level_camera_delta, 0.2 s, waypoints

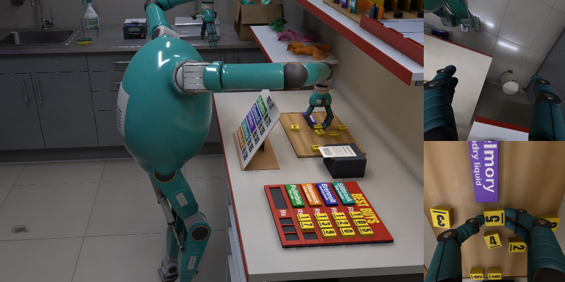R 434 792 1680, 0 100 1, 100 0 9, 32, tips 0 -24 145, 12 25 146, -12 25 146. L -24 550 2129, -1 100 0, -35 0 94, 126, tips 0 75 145, 12 -74 147, -12 -74 147. Base. Camera 822, 0 46 89, 100 1 0

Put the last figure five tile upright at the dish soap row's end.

R500481498500501500485t500509498i500494499m500494499 L500500500500500500500 B500500500
